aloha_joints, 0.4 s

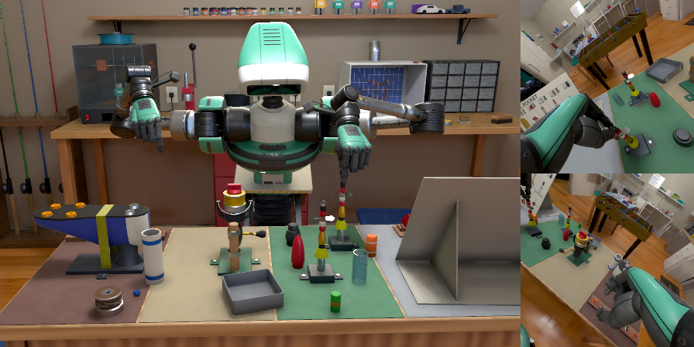R joints 121 100 -65 127 -70 84 -159, 394 -313 243, -5 16 -99, 96 26 0, 16, tips 15 25 125, 15 69 126, 6 44 74, -10 40 66, -21 39 59. L joints 122 64 -81 127 69 -88 74, 520 188 191, 10 -6 -99, -98 -19 -9, 0, tips 14 -38 125, 17 -51 125, 6 -45 66, -10 -42 59, -22 -41 53. Torso joints 125. Base. Camera 1652 20 545, -96 -4 -29, -4 100 -1
[2.130, 1.124, -1.422, 2.220, 1.210, -1.528, 1.286, 0.00, 0.014, -0.038, 0.125, 0.017, -0.051, 0.125, 0.006, -0.045, 0.066, -0.010, -0.042, 0.059, -0.022, -0.041, 0.053, 2.115, 1.747, -1.136, 2.223, -1.215, 1.468, -2.781, 0.17, 0.015, 0.025, 0.125, 0.015, 0.069, 0.126, 0.006, 0.044, 0.074, -0.010, 0.040, 0.066, -0.021, 0.039, 0.059, 0.125, 0.000, 0.000, 0.000]

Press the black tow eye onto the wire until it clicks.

[2.099, 1.135, -1.441, 2.231, 1.177, -1.503, 1.295, 0.00, 0.016, -0.047, 0.122, 0.017, -0.046, 0.124, 0.006, -0.045, 0.066, -0.010, -0.042, 0.058, -0.022, -0.041, 0.052, 2.113, 1.738, -1.136, 2.217, -1.219, 1.469, -2.778, 0.16, 0.015, 0.025, 0.125, 0.015, 0.069, 0.126, 0.006, 0.043, 0.073, -0.010, 0.041, 0.066, -0.021, 0.039, 0.059, 0.124, 0.000, 0.000, 0.000]
